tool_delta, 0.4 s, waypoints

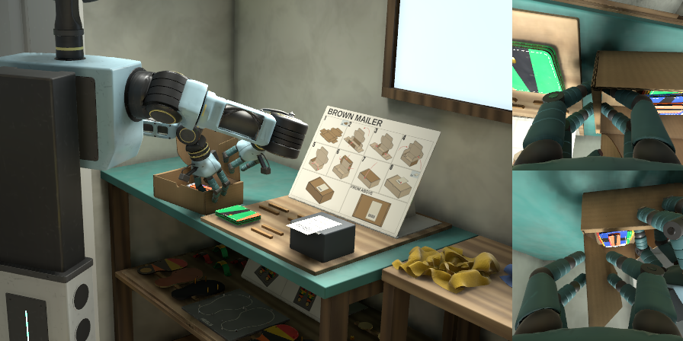R -52 585 2044, -50 64 58, -76 0 -65, 27, tips 19 -24 129, 19 19 128, -19 22 129, -19 -22 129. L -102 659 1979, 31 92 22, -70 7 71, 3, tips 19 10 129, 19 -8 129, -19 -9 130, -19 10 130. Base. Camera 1561, 0 28 96, 100 -2 0

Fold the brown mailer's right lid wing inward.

R490494513500500500510t500497502i500507503m500506503r500495502 L502501507500501500497t500479488i500532477m500533476r500467477
